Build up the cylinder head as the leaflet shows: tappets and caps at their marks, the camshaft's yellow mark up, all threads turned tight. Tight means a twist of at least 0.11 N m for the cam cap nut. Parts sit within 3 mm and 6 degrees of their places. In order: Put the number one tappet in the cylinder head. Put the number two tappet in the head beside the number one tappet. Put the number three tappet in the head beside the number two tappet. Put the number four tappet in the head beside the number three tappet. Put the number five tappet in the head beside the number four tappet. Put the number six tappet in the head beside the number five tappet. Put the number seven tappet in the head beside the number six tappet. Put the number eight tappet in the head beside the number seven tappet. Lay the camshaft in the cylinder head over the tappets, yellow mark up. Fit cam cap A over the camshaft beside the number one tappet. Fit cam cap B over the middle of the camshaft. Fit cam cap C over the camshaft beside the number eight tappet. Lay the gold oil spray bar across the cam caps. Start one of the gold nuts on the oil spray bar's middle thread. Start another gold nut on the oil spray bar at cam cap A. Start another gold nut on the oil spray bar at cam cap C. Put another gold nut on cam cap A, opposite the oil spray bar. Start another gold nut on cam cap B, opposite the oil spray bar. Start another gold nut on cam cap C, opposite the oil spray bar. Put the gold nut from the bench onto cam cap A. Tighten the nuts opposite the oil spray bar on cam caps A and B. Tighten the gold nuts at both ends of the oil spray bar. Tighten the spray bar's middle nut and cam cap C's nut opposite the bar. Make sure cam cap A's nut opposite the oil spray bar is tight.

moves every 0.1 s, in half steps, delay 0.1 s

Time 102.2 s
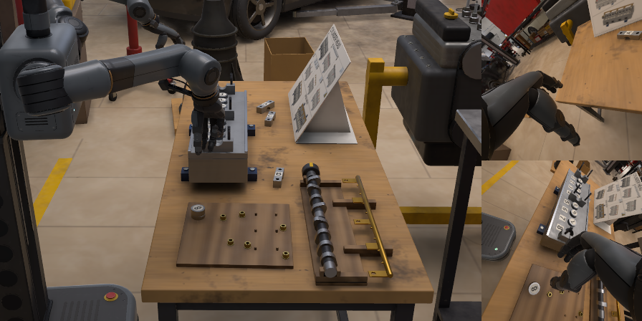C527 R479674610496597475515525596045t517516624i526577625m506577625r487540566e406615551 L440681812500600500423500437096t517513622i529394623m506393625r482393621e339604780

R492532461510428500500
R492534461511428502500
R492540463513428505500
R495546464516428507500
R495552468516430509500
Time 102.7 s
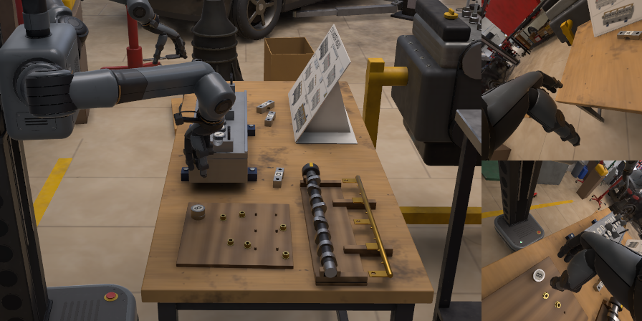C527 R477685600506599488450513586045t517516624i526577625m506577625r487540566e411617552 L440681812500600500423500437096t517513622i529394623m506393625r482393621e339604780

R497556474517434511500
R499552484513444512500
R500544492508460509500
R499524496503478505500e523508512
hold
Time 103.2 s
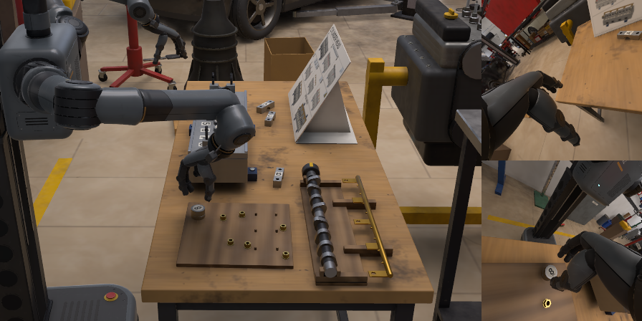C527 R477697596500600500417500556045t517516624i526577625m506577625r487540566e422624556 L440681812500600500423500437096t517513622i529394623m506393625r482393621e339604780

R500498500
hold
R500502500
R500516502
R501530504500502498500
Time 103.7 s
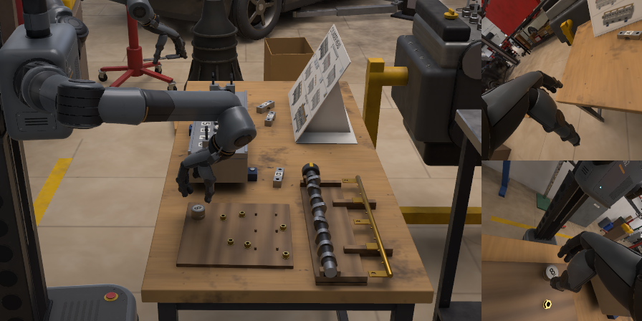C527 R477698596500600500417500556045t517516624i526577625m506577625r487540566e422624556 L440681812500600500423500437096t517513622i529394623m506393625r482393621e339604780

R501536504
R498538502
R500532500
R500522500
R500510500
